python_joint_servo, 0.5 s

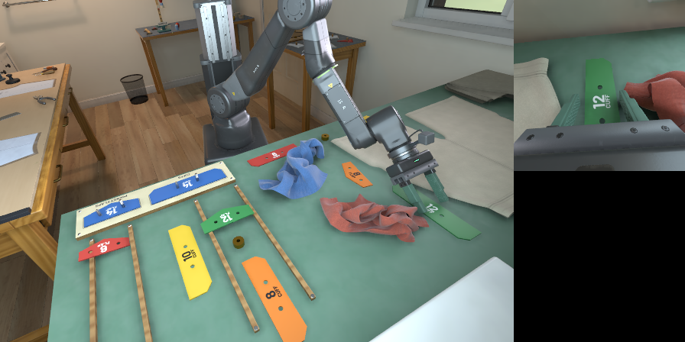R joints -41 52 88 -116 22 -46, 624 428 798, 76 22 -61, 28 -96 0, 65. Torso joints 323. Base. Camera 1024 -43 1302, -78 10 -61, 18 98 -8
arm.servo_j([-0.712, 0.907, 1.542, -2.031, 0.378, -0.805])
arm.gripper.move(0.065)
torso.move(0.323)
base.move(0.000, 0.000, 0.000)

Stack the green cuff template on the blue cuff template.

arm.servo_j([-0.710, 0.913, 1.539, -2.041, 0.378, -0.797])
arm.gripper.move(0.048)
